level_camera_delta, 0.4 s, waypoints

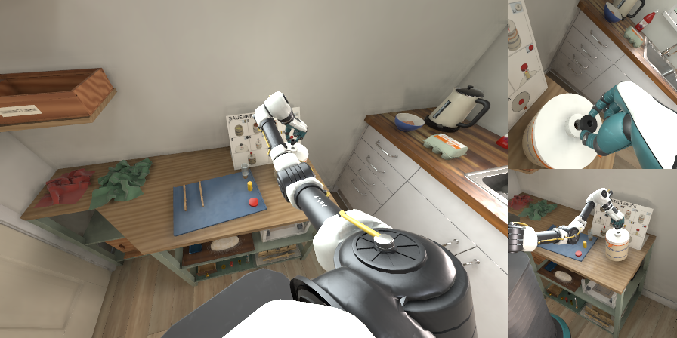R 181 490 650, 0 100 0, 96 0 28, 12, tips 15 29 124, 15 67 125, 7 45 63, -10 43 56, -22 42 51. Base. Head -32 46. Camera 1535, 0 72 69, 100 0 0

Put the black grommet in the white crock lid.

R508506502500500500488t502518495i502484495m500500500r500500500l500500500 B500500500 E504500
